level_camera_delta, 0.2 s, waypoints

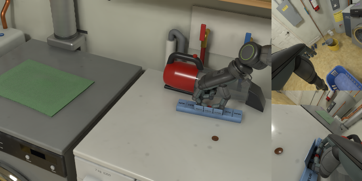R 252 751 976, 0 100 0, -95 0 31, 4, tips 21 39 128, 22 70 130, 7 53 77, -12 49 68, -26 49 62. L -539 584 184, 0 100 0, 89 0 -45, 114, tips 18 13 147, 25 -124 148, 5 -124 149, -15 -125 145, -33 -123 122. Camera 774, 0 57 82, 100 0 0

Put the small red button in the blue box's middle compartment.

R500504499500500500496t501504499i501496498m500500500r500500500l501500500 L500500500500500500500
